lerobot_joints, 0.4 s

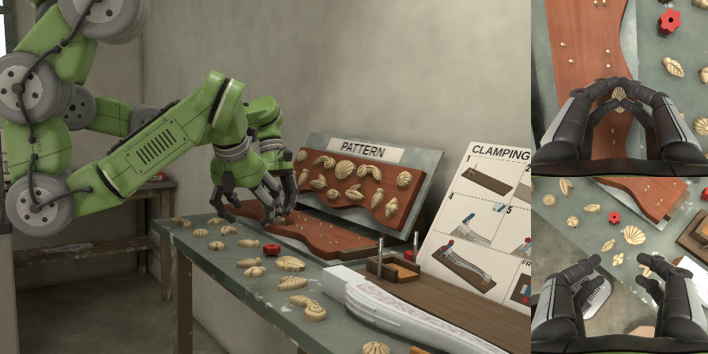R joints 25 -42 34 135 86 -139 93, 334 -177 141, 43 37 -82, 65 -76 0, 50, tips 18 -33 147, 18 32 147, -18 32 147, -18 -32 147. L joints -5 2 61 38 64 -123 46, 553 66 67, -1 -36 -93, -100 8 -2, 0, tips 18 6 147, 18 -7 147, -18 -6 146, -18 9 146. Torso joints 752. Base. Camera -113 -1001 371, 49 85 -17, 87 -50 2
{"right_j1.pos": 25.2, "right_j2.pos": -42.0, "right_j3.pos": 33.9, "right_j4.pos": 135.5, "right_j5.pos": 86.0, "right_j6.pos": -139.0, "right_j7.pos": 93.4, "right_grip.pos": 39, "right_thumb_x.pos": 18.4, "right_thumb_y.pos": -33.1, "right_thumb_z.pos": 146.5, "right_index_x.pos": 18.4, "right_index_y.pos": 32.5, "right_index_z.pos": 146.8, "right_middle_x.pos": -18.4, "right_middle_y.pos": 32.5, "right_middle_z.pos": 146.8, "right_ring_x.pos": -18.4, "right_ring_y.pos": -32.5, "right_ring_z.pos": 146.8, "left_j1.pos": -4.7, "left_j2.pos": 2.4, "left_j3.pos": 61.0, "left_j4.pos": 37.5, "left_j5.pos": 64.3, "left_j6.pos": -123.1, "left_j7.pos": 46.4, "left_grip.pos": 0, "left_thumb_x.pos": 18.3, "left_thumb_y.pos": 5.5, "left_thumb_z.pos": 146.8, "left_index_x.pos": 18.4, "left_index_y.pos": -6.5, "left_index_z.pos": 147.4, "left_middle_x.pos": -18.4, "left_middle_y.pos": -6.4, "left_middle_z.pos": 145.7, "left_ring_x.pos": -18.4, "left_ring_y.pos": 9.0, "left_ring_z.pos": 146.2, "t1.pos": 751.6, "forward.pos": 0.0, "left.pos": 0.0, "turn_left.pos": 0.0}

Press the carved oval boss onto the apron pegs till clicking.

{"right_j1.pos": 25.5, "right_j2.pos": -42.4, "right_j3.pos": 34.2, "right_j4.pos": 135.7, "right_j5.pos": 86.4, "right_j6.pos": -139.4, "right_j7.pos": 93.5, "right_grip.pos": 39, "right_thumb_x.pos": 18.4, "right_thumb_y.pos": -32.5, "right_thumb_z.pos": 147.1, "right_index_x.pos": 18.4, "right_index_y.pos": 32.5, "right_index_z.pos": 146.9, "right_middle_x.pos": -18.4, "right_middle_y.pos": 32.5, "right_middle_z.pos": 146.9, "right_ring_x.pos": -18.4, "right_ring_y.pos": -32.5, "right_ring_z.pos": 146.9, "left_j1.pos": -4.7, "left_j2.pos": -4.2, "left_j3.pos": 70.7, "left_j4.pos": 39.0, "left_j5.pos": 67.7, "left_j6.pos": -131.7, "left_j7.pos": 49.2, "left_grip.pos": 28, "left_thumb_x.pos": 18.3, "left_thumb_y.pos": 29.2, "left_thumb_z.pos": 146.6, "left_index_x.pos": 18.4, "left_index_y.pos": -29.8, "left_index_z.pos": 146.9, "left_middle_x.pos": -18.4, "left_middle_y.pos": -28.4, "left_middle_z.pos": 146.6, "left_ring_x.pos": -18.4, "left_ring_y.pos": 28.2, "left_ring_z.pos": 146.7, "t1.pos": 750.9, "forward.pos": 0.0, "left.pos": -0.1, "turn_left.pos": 0.0}
